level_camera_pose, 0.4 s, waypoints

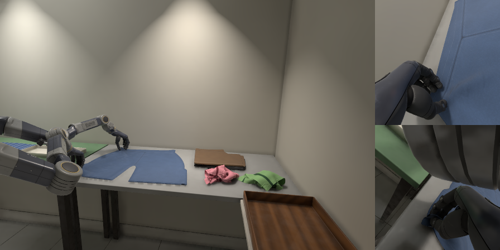R -594 463 1025, 0 100 0, 6 0 100, 0, tips 17 43 122, 24 59 126, 4 57 125, -12 51 122, -28 53 109. L -434 456 1361, 0 100 5, -81 3 -59, 23, tips 15 -28 124, 21 -66 125, 4 -66 125, -13 -67 122, -27 -69 110. Base. Camera 1259, 0 21 98, 100 -2 0
R352616506500600500506500600000t500500500i500500500m500500500r500500500l500500500 L392614590500600505419503441023t500500500i500500500m500500500r500500500l500500500 B500500500

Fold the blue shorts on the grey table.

R351616506500600500506500600000t503530483i495478491m501491496r500499500 L392614591499599510407503463036t500508500i500493500m500493500r500493500l500493500
